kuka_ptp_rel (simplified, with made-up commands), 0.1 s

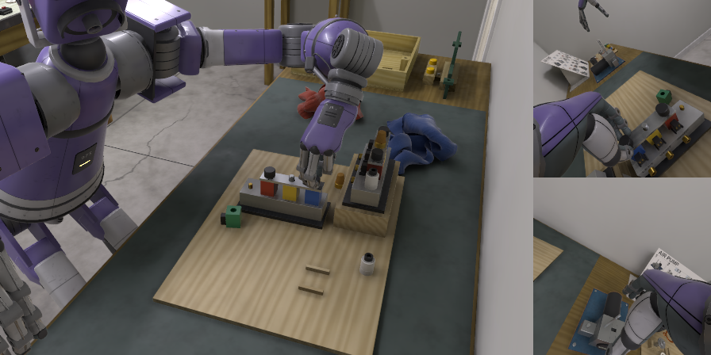R joints 35 93 38 117 94 -92 29, 416 -375 248, 0 0 -100, 100 0 0, 96, tips 15 -12 123, 21 106 124, 4 106 125, -13 107 122. L joints 111 56 -64 105 111 -78 -37, 479 150 102, -2 0 -100, -9 100 0, 15, tips 15 -30 124, 25 -59 126, 7 -61 126, -10 -43 56. Torso joints 325. Base. Camera 790 -485 603, -44 68 -58, 84 55 0

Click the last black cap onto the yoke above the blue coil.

R: PTP_REL {A1 0.00, A2 -0.04, A3 0.00, A4 -0.03, A5 -0.02, A6 -0.01, A7 -0.05}
L: PTP_REL {A1 0.09, A2 -0.07, A3 0.01, A4 -0.04, A5 0.01, A6 -0.07, A7 0.08}
L: GRIP(17.4)
